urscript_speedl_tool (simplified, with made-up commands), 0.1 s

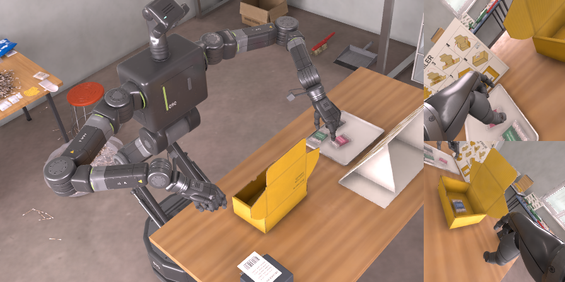R -135 1212 1042, 18 98 -2, 98 -18 -9, 39, tips 15 9 124, 15 84 125, 6 44 74, -10 40 66, -22 39 59. L 283 1266 1412, 4 100 2, -53 0 85, 46, tips 15 -5 124, 15 -88 126, 6 -44 74, -10 -41 66, -21 -39 59. Base. Camera 1381, -8 66 74, 99 11 0

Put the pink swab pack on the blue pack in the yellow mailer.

right: speedl(in_tool([0.000, 0.000, 0.000, 0.00, 0.00, 0.00]), a=5)
right: rq_move(151)
right: set_thumb([0.000, 0.000, 0.000])
right: set_index([0.000, 0.000, 0.000])
right: set_middle([0.000, 0.000, 0.000])
right: set_ring([0.000, 0.000, 0.000])
right: set_little([0.000, 0.000, 0.000])
left: speedl(in_tool([-0.209, 0.038, 0.121, 0.03, -0.02, 0.15]), a=5)
left: rq_move(133)
left: set_thumb([0.000, 0.000, 0.000])
left: set_index([0.000, 0.000, 0.000])
left: set_middle([0.000, 0.000, 0.000])
left: set_ring([0.000, 0.000, 0.000])
left: set_little([0.000, 0.000, 0.000])
set_base([0.000, 0.000, 0.00])
